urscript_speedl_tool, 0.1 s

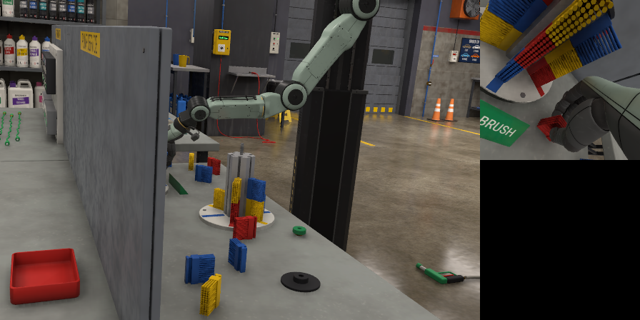R -258 460 1794, -5 94 34, -99 0 -16, 14, tips 20 40 148, 31 73 150, 8 72 150, -13 49 76. Base. Camera 510, 2 23 97, 100 -7 0

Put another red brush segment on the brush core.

speedl(in_tool([-0.026, -0.034, -0.096, 0.00, 0.00, 0.00]), a=5)
rq_move(255)
set_thumb([0.000, 0.000, 0.000])
set_index([0.000, 0.000, 0.000])
set_middle([0.000, 0.000, 0.000])
set_ring([0.000, 0.000, 0.000])
set_base([0.000, 0.000, 0.00])
